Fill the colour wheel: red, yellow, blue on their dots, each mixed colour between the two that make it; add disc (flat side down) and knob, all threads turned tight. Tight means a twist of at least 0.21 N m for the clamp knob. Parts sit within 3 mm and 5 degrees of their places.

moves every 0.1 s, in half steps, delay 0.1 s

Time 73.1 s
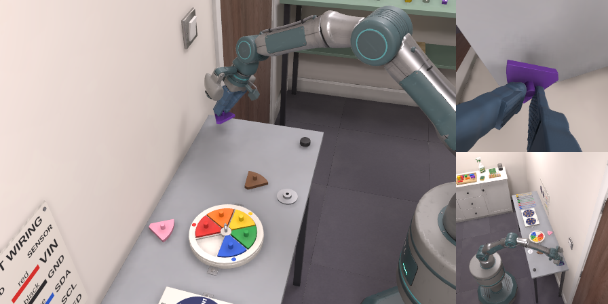C541 R485715541457590508431473433010e583622479

R497476384503432500500
R497492377501428499500
R499498375502426499500
R498498374503426501500
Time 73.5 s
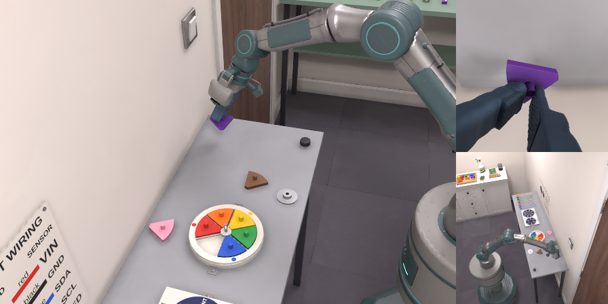C541 R484711519458590490468475409010e584617473

R500500373503424501500
R500500374502424501500
R501500375502426500500
R499500376502426500500
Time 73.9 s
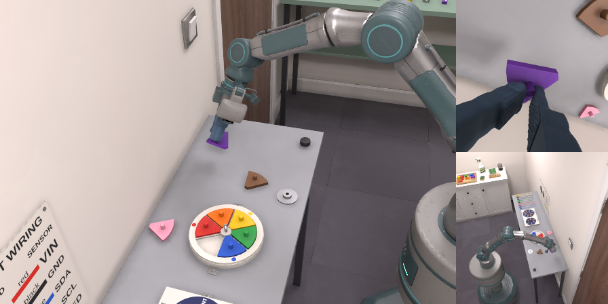C541 R483711497465590474512477403010e582616468

R501498375502426500500
R501498375499426502500
R502498376499426502500
R504500378499426502500
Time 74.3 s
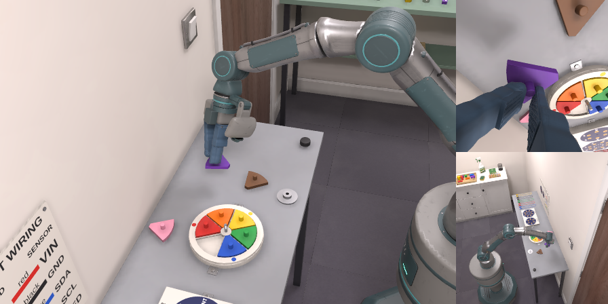C541 R483711470483590460563479425010e575618459

R502498379500426503500
R503498381500426503500
R503498382500426503500
R502498383499428503500
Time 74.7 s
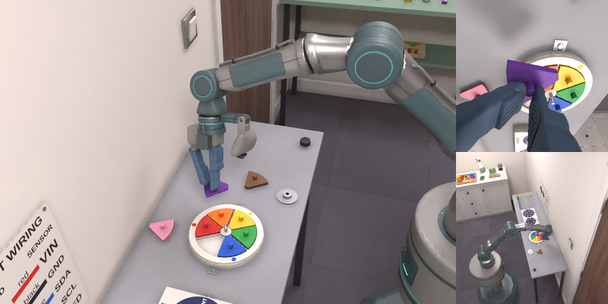C541 R483711446504590457592480466010e568623449

R504500383499428503500
R503512394499434502500
R502536413498444502500
R502550442498462500500
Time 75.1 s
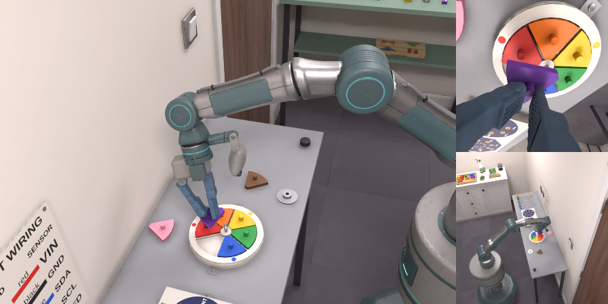C541 R483712426520590462598482508010e562628440

R503546470498482500500
R501528492
R502510500
hold
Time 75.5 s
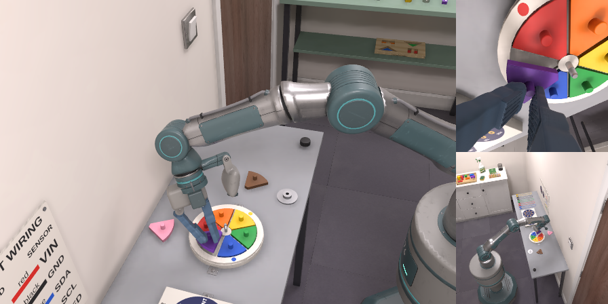C541 R484721418527590465595482526010e558634436

hold
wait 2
R504498503
R503498505
hold
